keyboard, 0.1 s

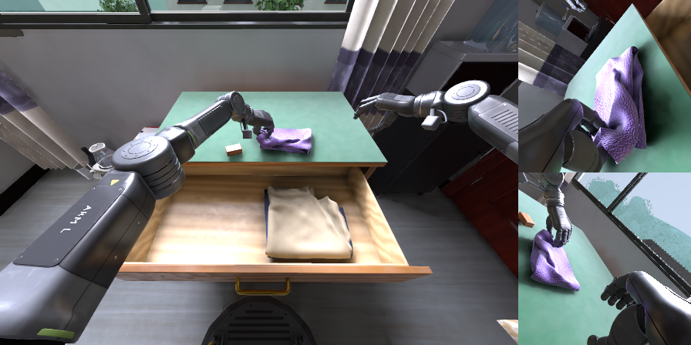R 362 341 513, -22 91 35, -66 -40 64, 54, tips 15 13 124, 21 81 125, 4 81 125, -13 82 121, -27 84 110. L 16 448 582, 2 95 31, -93 13 -33, 4, tips 15 -43 121, 20 -61 125, 4 -62 124, -13 -60 122, -28 -61 109. Base. Head 0 39. Camera 630, 0 76 65, 100 0 0

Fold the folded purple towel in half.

L> x4 thumb 0 -1 -1 index 0 2 -1 middle 0 1 -1 ring 0 1 0 little 0 1 0
